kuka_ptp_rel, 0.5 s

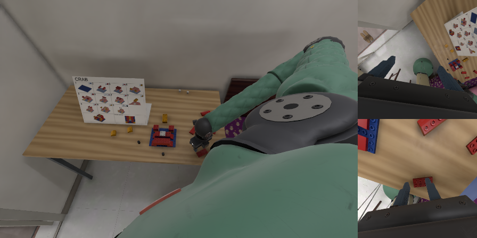R joints 49 78 -106 137 37 -62 80, 319 -360 777, 0 0 -100, -10 -100 0, 41. L joints 109 57 -95 107 103 -98 50, 733 322 1315, 0 0 -100, 0 -100 0, 110. Torso joints 802. Head -39 54. Camera 116 -47 1551, 45 -37 -82, -63 -78 0

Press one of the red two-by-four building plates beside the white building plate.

R: PTP_REL {A1 -2.00, A2 1.45, A3 -0.21, A4 0.34, A5 -2.24, A6 1.26, A7 5.00}
L: PTP_REL {A1 -0.04, A2 -0.06, A3 -0.02, A4 -0.10, A5 -0.01, A6 0.01, A7 -0.05}
